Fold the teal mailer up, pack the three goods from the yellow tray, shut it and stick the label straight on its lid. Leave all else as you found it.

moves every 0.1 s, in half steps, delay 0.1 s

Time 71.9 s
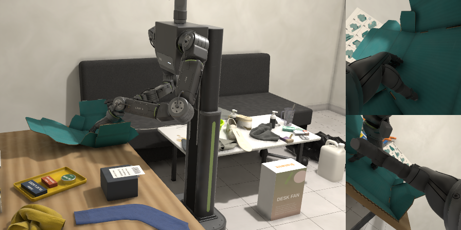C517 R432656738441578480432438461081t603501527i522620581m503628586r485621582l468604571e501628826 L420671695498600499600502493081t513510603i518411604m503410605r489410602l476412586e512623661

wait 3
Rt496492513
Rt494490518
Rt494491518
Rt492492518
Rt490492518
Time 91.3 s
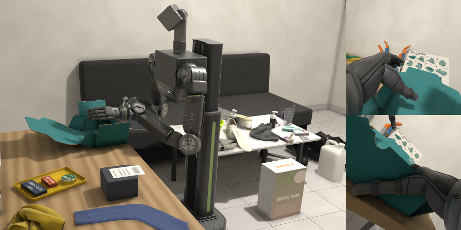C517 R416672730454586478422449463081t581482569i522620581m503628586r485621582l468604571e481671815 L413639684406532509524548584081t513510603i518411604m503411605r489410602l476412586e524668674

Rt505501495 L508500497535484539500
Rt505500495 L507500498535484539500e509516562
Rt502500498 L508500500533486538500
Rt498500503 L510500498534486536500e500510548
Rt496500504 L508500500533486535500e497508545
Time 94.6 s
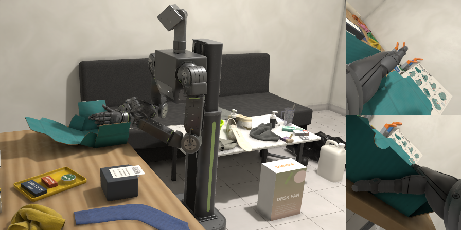C517 R416672730454586478422449463081t582484568i522620581m503628586r485621582l468604571e481671815 L416638683401487497495515599027t553417565i522383586m504373588r486382586l468399575e526672693

Rt504501495 Lt499499499i499519510m500514509r500503502l499501500
Rt506501493 Lt500501502i498538508m500535512r502523512l502511507
Lt502503503i498541500m500545506r503543510l504528509
Rt501500500 Lt502503503i499528492m500539495r503544499l505534503
Rt498500503 Lm500521493r501528494l504527496
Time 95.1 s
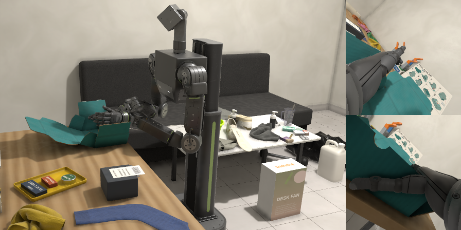C517 R416672730454586478422449463081t587485562i522620581m503628586r485621582l468604571e481671815 L416638684401487497495515599000t554418566i520425593m504415599r488415596l470420584e526672693

Rt497500504 Ll502514495
Lr500504498
Rt500501500 Ll500503498
Rt502501498 L496512499
L496524499
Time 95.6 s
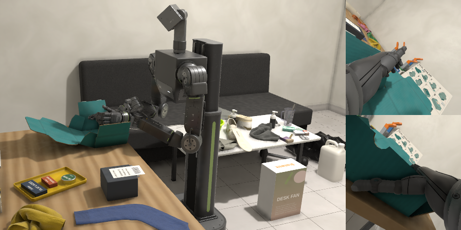C517 R416672730454586478422449463081t585485565i522620581m503628586r485621582l468604571e481671815 L416638683401487497495515599000t554419567i520432589m504429593r489434589l473442577e526672693

Rt500500499 L496534499
Rt498499502 L496536499
Rt499500501 L497532497
hold
L497518497
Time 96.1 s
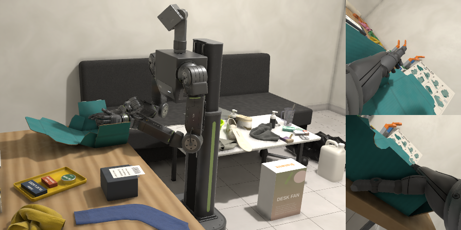C517 R416672730454586477422449464081t585485565i522620581m503628586r485621582l468604571e481670815 L416642684400492497496513599000t554419567i520432589m504429593r489434589l473442577e527672694

Rt501500499 L498510496
hold
Rt500499500
Rt498499502
Rt498500503
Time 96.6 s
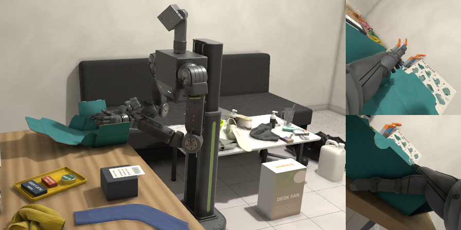C517 R416672730453586477423448464081t585484565i522620581m503628586r485621582l468604571e481670815 L416642684400493497497513599000t554419567i520432589m504429593r489434589l473442577e527672694

hold
Rt500501501
Rt504501494
Rt509502485
Rt508502485 L498510496
Rt508504483 L498512496
Rt508507479 L498514496
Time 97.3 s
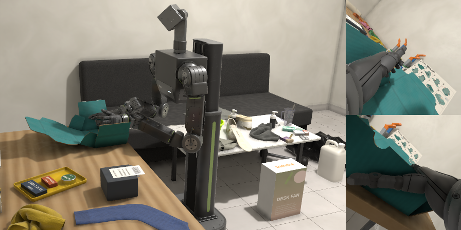C517 R416672730453586477423448464081t592487554i522620581m503628586r485621582l468604571e481670815 L416642684400493497497513599000t554419567i520432589m504429593r489434589l473442577e527672694

Rt506507478
Rt504508477
Rt502510476
Rt501511479
Rt500512482
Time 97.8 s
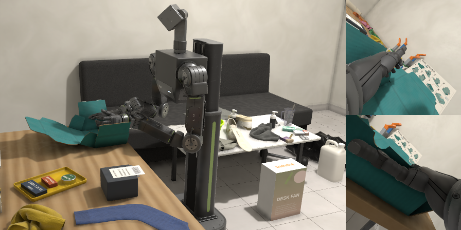C517 R416672730453585477423448464081t601500517i522620581m503628586r485621582l468604571e481670815 L416643684400493498497512599000t554419567i520432589m504429593r489434589l473442577e527672694

Rt500511488
Rt502505501
Rt502496517
Rt501489526
Rt498487523
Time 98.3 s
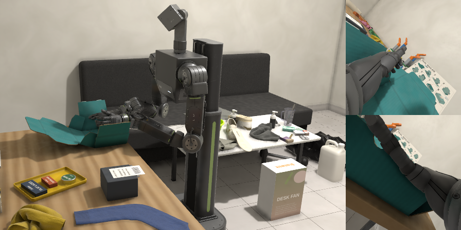C517 R416672730453585477423448464081t603509510i522620581m503628586r485621582l468604571e481670815 L416643684400493498497512599000t554419567i520432589m504429593r489434589l473442577e527672694

Rt494484520
R491500495t494486507
R488476495503502500500t498496493
R483444501t500507474
R482414514503502500500t499512470e476504470 L497512494
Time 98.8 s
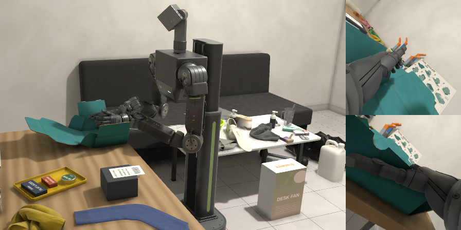C517 R416671730454586478422448464081t598492535i522620581m503628586r485621582l468604571e481671814 L416643684400493498497511599000t554419567i520432589m504429593r489434589l473442577e527672694

R480402522504494498500t499513475e470504468
R476404524504486496500t503505498
R480430517504482496500t504498514 L498508493
Rt503495519 L498510493
Rt500496513 L498512493
